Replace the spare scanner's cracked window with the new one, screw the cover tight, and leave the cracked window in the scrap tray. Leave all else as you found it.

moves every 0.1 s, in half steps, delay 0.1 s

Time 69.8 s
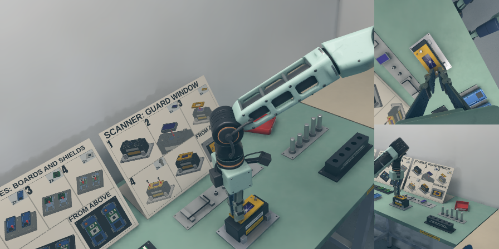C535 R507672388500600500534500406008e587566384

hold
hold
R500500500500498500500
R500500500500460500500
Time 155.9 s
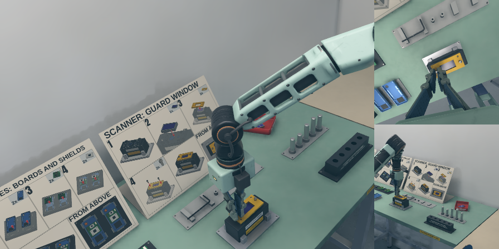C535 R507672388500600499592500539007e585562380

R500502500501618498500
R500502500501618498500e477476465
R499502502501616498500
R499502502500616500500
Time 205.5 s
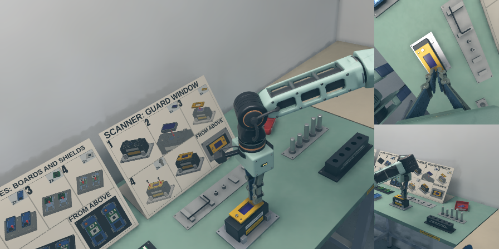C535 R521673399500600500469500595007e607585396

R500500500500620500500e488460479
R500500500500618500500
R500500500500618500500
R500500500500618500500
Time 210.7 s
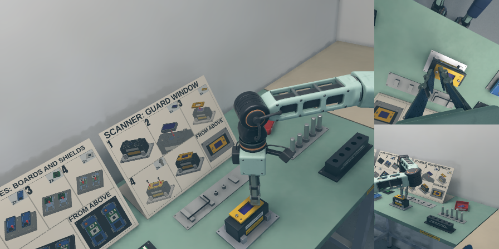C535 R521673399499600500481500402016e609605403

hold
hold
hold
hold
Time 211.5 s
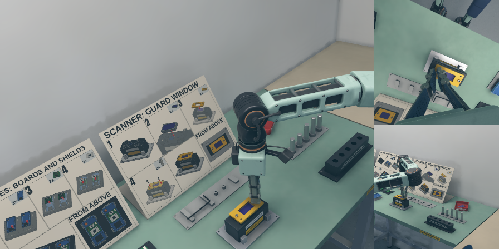C535 R521673399500600500475500403007e609605403

R499502502499610502500
R499502502500614500500e498478495
R499502502500616500500
R499502502500616500500
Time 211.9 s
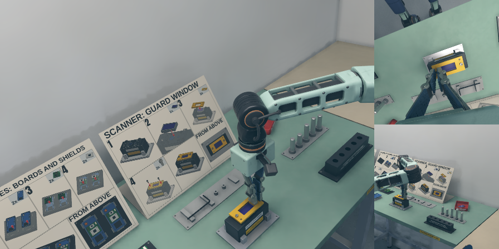C535 R521673399500600500413500451006e609600401

R499502502501618503500e501468489
R499502502501616503500
R501502503500616500500e501470489
R501502503500618500500
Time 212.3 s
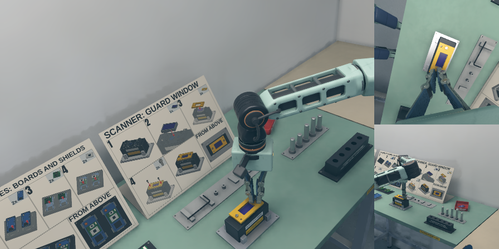C535 R521673399500600500406500535006e609593399

R501502503500618500500
R501502503500618500500e493464486
R501502503500618500500
R502502501502618501500e491464482
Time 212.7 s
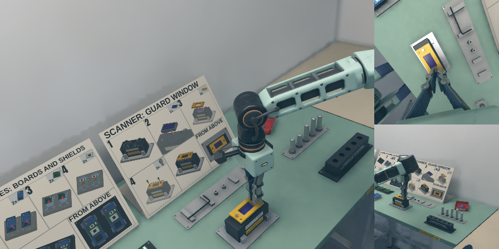C535 R521673399500600499467501595007e607586396

R502502501502618501500
R499502502500620500500
R499502502500618500500
R499502502500614500500e482462476
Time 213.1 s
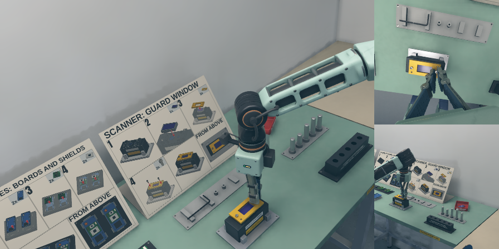C535 R521673399500600500553500585007e605577392

R500502500500578500500
R500504500500532500500
hold
hold
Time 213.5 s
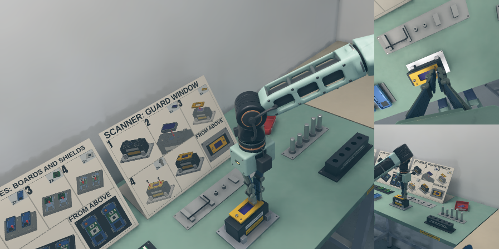C535 R521673399500600500585500553007e603571388

R500500500
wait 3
R500500500500500500514
R500500500500500500509
hold
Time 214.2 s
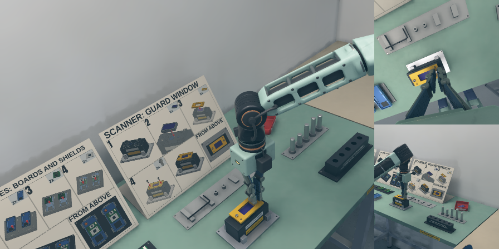C535 R521673399500600500585500553008e603571388

hold
hold
R500494500
R500484500500500500504
R497472503496488505500
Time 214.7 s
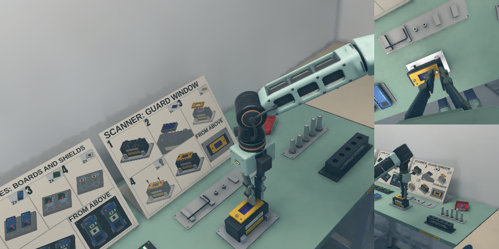C535 R521672399500600500585500553016e603571388

R489462504491468514500
R472466513486448525500
R451478521482434534500
R433494531483428541500
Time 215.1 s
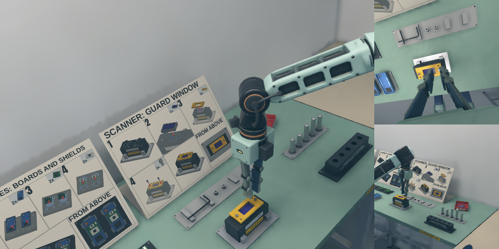C535 R518665400490599493571512570020e609575390

R430510532490426546500e510628555
R431524530494428550500e502634547
R433534531498430556500
R436540530503434559500
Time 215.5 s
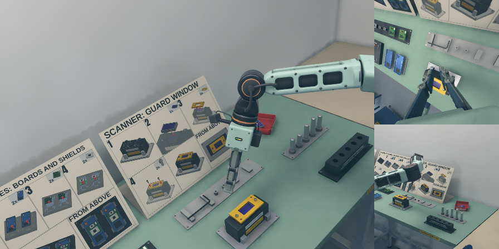C535 R504666407468591473517534593020e611601401

R441546528508438563500
R447550524512442565500
R453554520514446566500
R467548513514460555500
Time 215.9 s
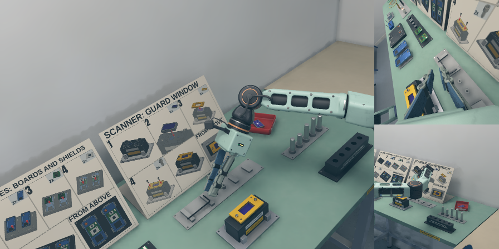C535 R491676413447572455458524588020e607629405

R481538507510474540500
R494520504507486523500
hold
hold
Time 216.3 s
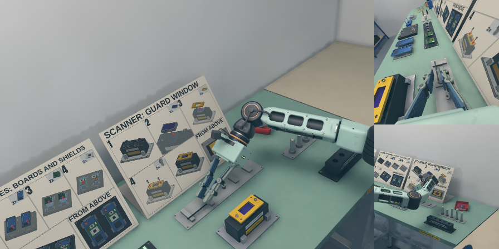C535 R486684415438557447436501577020e603646403

R501500498
hold
R499508497
R501518494
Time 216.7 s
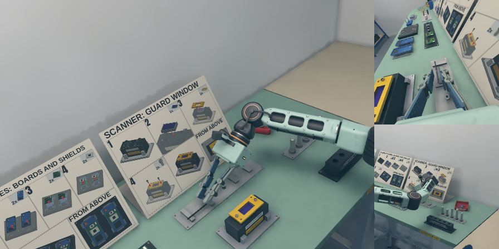C535 R486684415437557447436500577020e603646403

R502526492e508506497
R502524496e507498499
R500520500e505498498
R499514502e503502497
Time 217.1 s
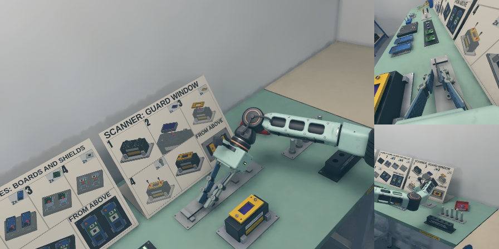C535 R487689413437558447436500577020e604647402

R500508500e501502498
R500504500500500500480e501504498
Re503500499
hold
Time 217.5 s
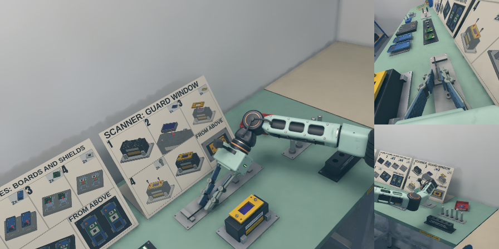C535 R486691413437557447436500577019e604647402

hold
hold
hold
hold
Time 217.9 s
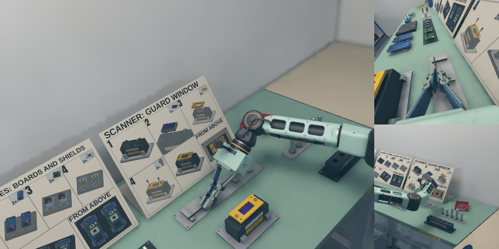C535 R486691414437557448436500577004e604647402

hold
R500486500
R500470500503500499500
R506460496513500491500
R514456493524500480500
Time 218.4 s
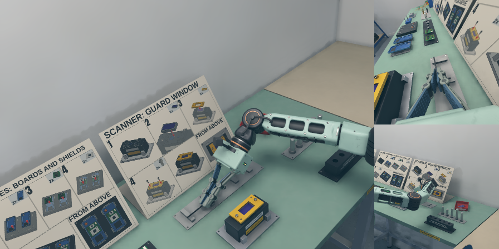C535 R486688414437558448436500577004e604645403

R524446487536498470500
R532436484541498464500
R538434480545498461500
R541436479545496459500
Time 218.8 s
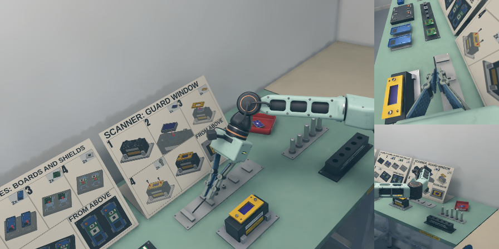C535 R491676411451580465435494576004e607623405

R543436478544496457500
R544438476543496456500
R545438475543496456500e449384459
R548438474541494455500e442398453
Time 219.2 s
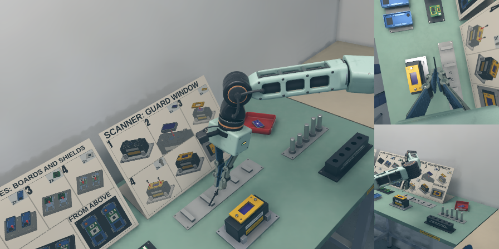C535 R501662407480598494430490571004e602592400

R552442473542494453500e438408449
R553450472540496452500
R554476470537498453500
R550502473536498455500
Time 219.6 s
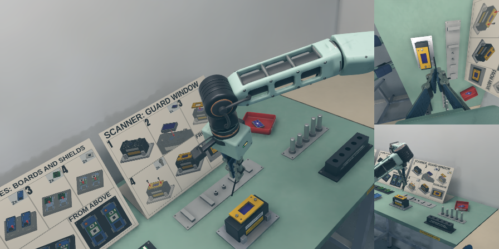C535 R512650401512596525425493566004e590572389

R532518484527498466500
R511522494516498479500
R503516499505500489500
R500506500502500496500
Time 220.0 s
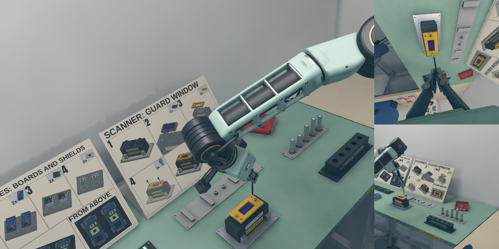C535 R519652397535583544423499564004e576567383

hold
hold
R496508494498504499500
R493516490499506497500e479504497
